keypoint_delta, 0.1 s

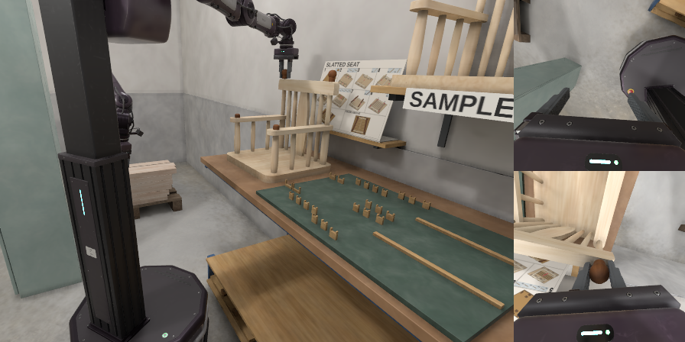R 136 7 1452, 2 100 1, -77 0 64, 31. L -600 404 1220, -21 97 9, 72 22 -66, 110. Base. Camera 1162, 1 32 95, 100 -3 0

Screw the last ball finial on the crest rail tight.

R500500500474500519524500482 L500500500500500500500500500 B500500500
